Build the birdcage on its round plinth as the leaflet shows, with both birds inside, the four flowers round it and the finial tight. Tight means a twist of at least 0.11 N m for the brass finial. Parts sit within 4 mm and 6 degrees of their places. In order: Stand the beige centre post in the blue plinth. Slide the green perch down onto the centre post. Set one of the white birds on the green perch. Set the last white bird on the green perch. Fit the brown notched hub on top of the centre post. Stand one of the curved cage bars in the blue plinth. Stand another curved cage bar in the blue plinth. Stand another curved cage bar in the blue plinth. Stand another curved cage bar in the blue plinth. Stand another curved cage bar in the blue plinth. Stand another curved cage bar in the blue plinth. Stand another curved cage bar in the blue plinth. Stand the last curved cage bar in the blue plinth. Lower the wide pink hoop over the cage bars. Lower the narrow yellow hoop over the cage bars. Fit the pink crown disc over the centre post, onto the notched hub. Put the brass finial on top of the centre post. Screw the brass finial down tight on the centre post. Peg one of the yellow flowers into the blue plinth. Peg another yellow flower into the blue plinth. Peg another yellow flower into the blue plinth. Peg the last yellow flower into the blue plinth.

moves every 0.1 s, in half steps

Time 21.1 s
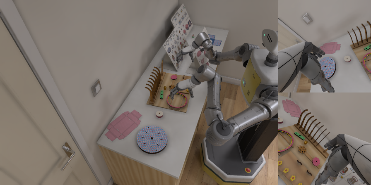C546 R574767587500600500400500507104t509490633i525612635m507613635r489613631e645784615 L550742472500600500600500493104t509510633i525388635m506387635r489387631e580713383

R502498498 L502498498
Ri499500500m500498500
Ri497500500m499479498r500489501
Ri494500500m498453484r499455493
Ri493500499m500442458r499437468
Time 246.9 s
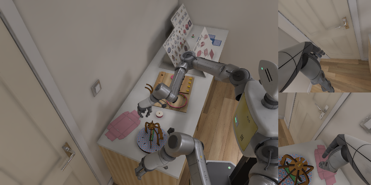C546 R487769456495600498402494481005t516535635i517566635m507547580r489543571e570718533 L498722345500600500597500523104t509510633i525388635m506387635r489387631e554693269

R462492599496464498500
R462492599496466498500
R464492601496466496500
R470492605496466496500
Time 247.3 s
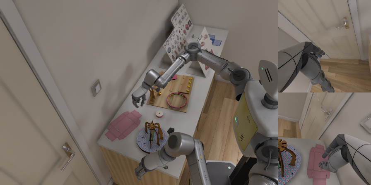C546 R480768475498600495409496458005t516535635i517566635m507547580r489543571e577706540 L498722345500600500597500523104t509510633i525388635m506387635r489387631e554693269

R480490604498466498500
R494488603498466496500
R512490601498464496500
R526490598498464496500
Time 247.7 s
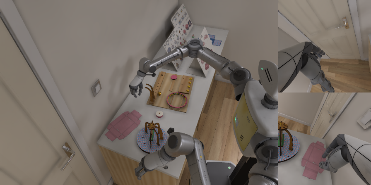C546 R477766501502600492425496434005t516535635i517566635m507547580r489543571e579703541 L498722345500600500597500523104t509510633i525388635m506387635r489387631e554693269

R540490595500464494500
R551490588500464494500
R559496585500464494500e500500500
R561500583501464492500
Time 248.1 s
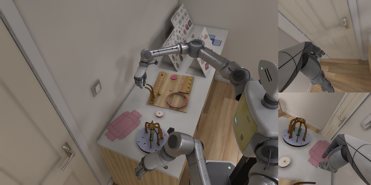C546 R487764522507599492446497416005t516535635i517566635m507547580r489543571e581703542 L498722345500600500597500523104t509510633i525388635m506387635r489387631e554693269

R556506576501466492500
R549516564501470492500
R538528549503476494500
R527538532504486496500
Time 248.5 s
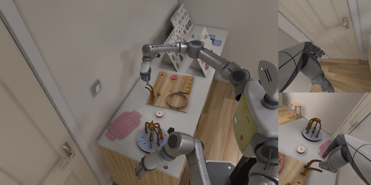C546 R496767535511599494463498407005t516535635i517566635m507547580r489543571e580706541 L498722345500600500597500523104t509510633i525388635m506387635r489387631e554693269

R517540515502494496500
R508532503
R504520500
hold
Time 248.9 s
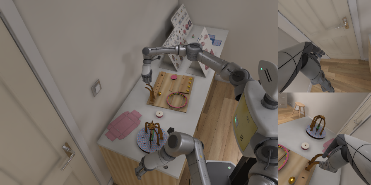C546 R499775539513599495468499405005t516535635i517566635m507547580r489543571e578710540 L498722345500600500597500523104t509510633i525388635m506387635r489387631e554693269

hold
hold
hold
hold
R503498494
